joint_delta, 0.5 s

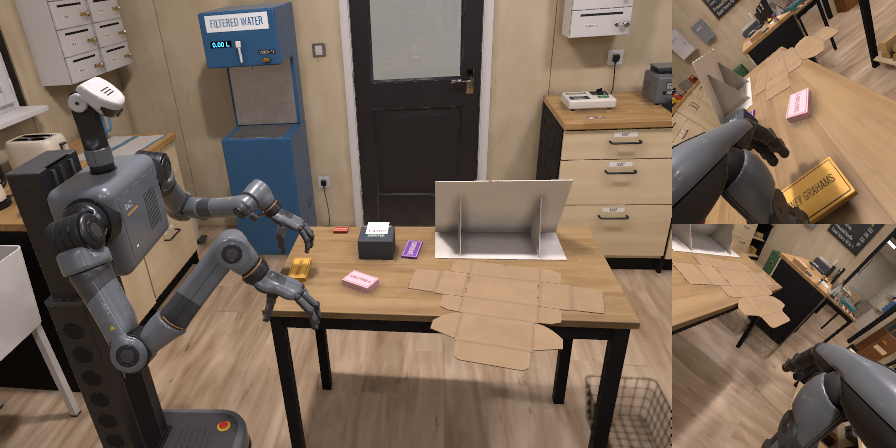R joints 16 18 -8 123 12 -99 20, 548 -230 993, 0 0 -100, 100 0 0, 96, tips 17 -13 122, 29 106 123, 6 107 125, -18 107 121. L joints -12 43 -12 134 20 -73 33, 462 277 895, 0 -1 -100, -100 2 0, 66, tips 17 -6 124, 27 -88 125, 6 -88 125, -16 -88 121. Torso joints 675. Base. Camera 806 -1220 1725, -12 89 -44, 99 9 -8

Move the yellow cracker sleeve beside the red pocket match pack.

L474464444409430606493508t500504500i500496500m500496500r500496500 B500500500
